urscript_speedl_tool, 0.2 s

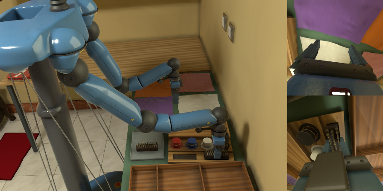R 260 975 962, 0 100 0, -10 0 -100, 31. L 107 950 1424, 0 100 0, -4 0 100, 94. Base. Camera 1798, -5 54 84, 100 9 0

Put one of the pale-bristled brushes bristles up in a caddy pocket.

speedl(in_tool([-0.003, 0.001, 0.017, 0.00, 0.00, 0.00]), a=5) # right
rq_move(186) # right
speedl(in_tool([0.000, 0.000, 0.000, 0.00, 0.00, 0.00]), a=5) # left
rq_move(0) # left
set_base([0.000, 0.000, 0.00])
